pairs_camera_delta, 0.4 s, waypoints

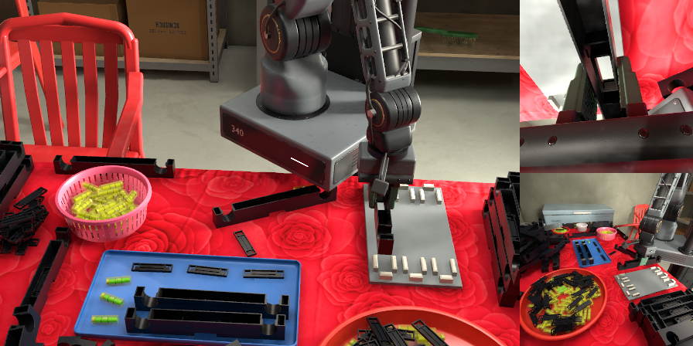R 222 45 1263, 0 82 58, -100 -4 7, 23. Base. Camera 866, 0 -81 -58

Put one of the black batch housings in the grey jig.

position x=+9 y=+25 z=+31 rotation rx=+0.3 ry=-0.1 rz=+0.2 grip=-23 | base forward=+0 left=+0 turn_left=+0.0
